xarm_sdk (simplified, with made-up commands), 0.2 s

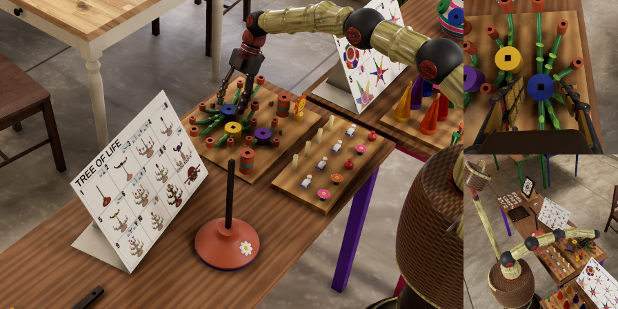R 839 116 55, -6 47 -88, 99 12 0, 66. Base. Camera -284 1311 1387, 49 -53 -69, -71 -71 4
arm.set_servo_cartesian([839.3, 115.7, 55.5, 180.0, -28.5, 97.2])
arm.set_gripper_position(428)
base.move(0.0, 0.0, 0.0)

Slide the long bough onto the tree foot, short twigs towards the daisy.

arm.set_servo_cartesian([839.1, 115.7, 46.3, 179.7, -28.5, 97.2])
arm.set_gripper_position(430)
base.move(0.1, 0.0, 0.0)
